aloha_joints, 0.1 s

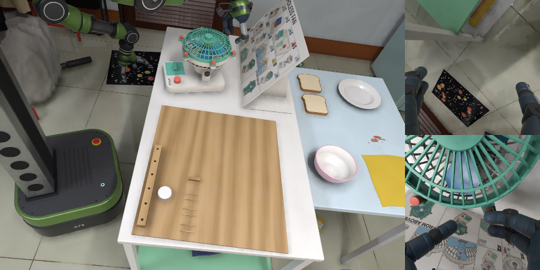R joints -20 58 38 -40 -103 -84, 732 -54 966, 0 0 -100, -13 99 0, 36, tips 0 -28 130, 12 23 127, -12 27 131. L joints 14 1 62 0 -80 1, 419 308 555, 37 11 -92, -89 -25 -39, 126, tips 0 75 145, 12 -74 147, -12 -74 147. Torso joints 612. Base. Camera 258 -885 1578, 28 55 -79, 94 -32 11
[0.247, 0.009, 1.085, 0.006, -1.394, 0.024, 1.00, 0.000, 0.075, 0.145, 0.012, -0.074, 0.147, -0.012, -0.074, 0.147, -0.352, 1.017, 0.670, -0.697, -1.801, -1.469, 0.29, 0.000, -0.028, 0.130, 0.012, 0.023, 0.127, -0.012, 0.027, 0.131, 0.612, 0.000, 0.000, 0.000]

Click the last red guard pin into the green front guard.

[0.246, 0.010, 1.085, 0.005, -1.396, 0.026, 1.00, 0.000, 0.075, 0.145, 0.012, -0.074, 0.147, -0.012, -0.074, 0.147, -0.353, 1.013, 0.651, -0.696, -1.787, -1.456, 0.32, 0.000, -0.028, 0.130, 0.012, 0.030, 0.133, -0.012, 0.027, 0.131, 0.611, 0.000, 0.000, 0.000]
